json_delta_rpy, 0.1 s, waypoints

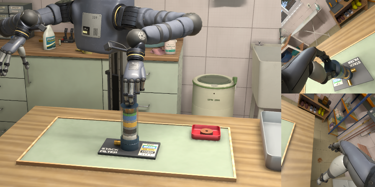R 594 7 241, 0 0 -100, 100 0 0, 96, tips 15 -12 123, 21 106 124, 4 106 125, -13 107 122, -28 104 102. L 529 540 206, 1 0 -100, -86 -52 0, 29, tips 18 -24 124, 22 -68 126, 6 -67 124, -10 -43 56, -22 -42 51. Base. Camera 1605 1352 693, -77 -55 -33, -58 81 0

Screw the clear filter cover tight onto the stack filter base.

{"right": {"position": {"x": -0.2, "y": 0.5, "z": -0.6}}, "left": {"position": {"x": -2.9, "y": 0.5, "z": -5.9}, "rotation": {"roll": 0.2, "pitch": 0.6, "yaw": -12.4}, "grip": 0.14, "thumb": {"thumb_x": -2.8, "thumb_y": -39.9, "thumb_z": -17.0}, "index": {"index_x": -1.3, "index_y": 24.3, "index_z": -8.1}, "middle": {"middle_x": -0.8, "middle_y": 17.7, "middle_z": -7.9}, "ring": {"ring_x": -0.4, "ring_y": 0.5, "ring_z": 0.6}, "little": {"little_x": 0.7, "little_y": 0.8, "little_z": 0.6}}, "base": {"forward": 0.7, "left": 0.0, "turn_left": -0.1}}
